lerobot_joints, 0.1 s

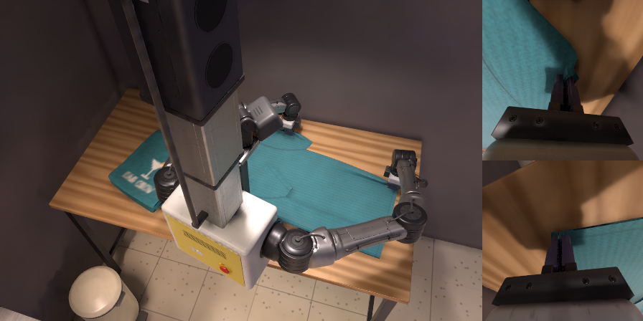R joints 82 46 -97 69 89 -76 -74, 623 -385 15, 0 0 -100, -99 -12 0, 4. L joints 82 14 -98 52 90 -78 -44, 677 118 15, 0 0 -100, 99 13 0, 4. Torso joints 331. Base. Camera -456 -444 1450, 49 37 -79, 53 -84 -6
{"right_j1.pos": 81.8, "right_j2.pos": 45.8, "right_j3.pos": -96.6, "right_j4.pos": 68.8, "right_j5.pos": 89.1, "right_j6.pos": -76.3, "right_j7.pos": -73.5, "right_grip.pos": 4, "left_j1.pos": 82.3, "left_j2.pos": 13.6, "left_j3.pos": -97.5, "left_j4.pos": 51.6, "left_j5.pos": 90.1, "left_j6.pos": -77.9, "left_j7.pos": -44.4, "left_grip.pos": 4, "t1.pos": 331.1, "forward.pos": 0.0, "left.pos": 0.0, "turn_left.pos": 0.0}

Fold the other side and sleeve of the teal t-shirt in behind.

{"right_j1.pos": 81.8, "right_j2.pos": 45.8, "right_j3.pos": -96.6, "right_j4.pos": 68.8, "right_j5.pos": 89.1, "right_j6.pos": -76.3, "right_j7.pos": -73.4, "right_grip.pos": 5, "left_j1.pos": 82.8, "left_j2.pos": 13.9, "left_j3.pos": -97.3, "left_j4.pos": 52.3, "left_j5.pos": 90.1, "left_j6.pos": -78.5, "left_j7.pos": -44.0, "left_grip.pos": 4, "t1.pos": 330.9, "forward.pos": 0.1, "left.pos": 0.1, "turn_left.pos": 0.0}
